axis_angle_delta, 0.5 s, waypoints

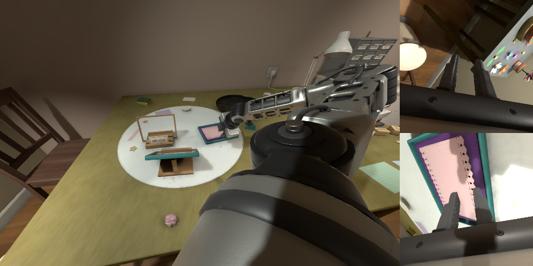R 290 -585 42, 42 -34 -84, -65 53 -54, 22. L 410 442 165, 38 50 -78, 24 76 60, 24. Base. Head -57 38. Camera 87 -72 464, 43 -66 -62, -84 -55 0

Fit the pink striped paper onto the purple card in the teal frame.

right position: -1.3 1.0 1.4; rotation: 1.00 -0.02 -0.09 0.1
left position: 0.0 0.0 0.0
base: 0.0 0.0 0.0
head: 0.1 0.0
